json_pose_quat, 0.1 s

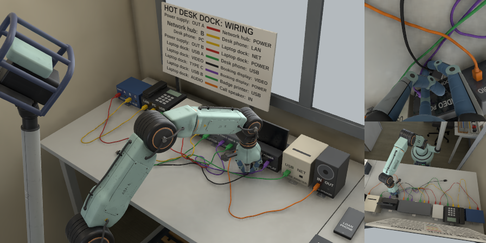R 581 -162 16, 11 6 -99, 86 49 13, 21, tips 0 28 102, 12 7 146, -12 7 147. Base. Camera -504 -883 1179, 59 56 -58, 65 -76 -7
{"arm": {"position": [0.581, -0.162, 0.016], "rotation": [0.033, 0.500, 0.864, 0.054], "gripper": 0.021, "thumb": [0.000, 0.028, 0.102], "index": [0.012, 0.007, 0.146], "middle": [-0.012, 0.007, 0.147]}, "base": [0.000, 0.000, 0.000]}

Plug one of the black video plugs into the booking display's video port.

{"arm": {"gripper": 0.015, "index": [0.006, 0.003, 0.145], "middle": [-0.007, 0.004, 0.147]}}
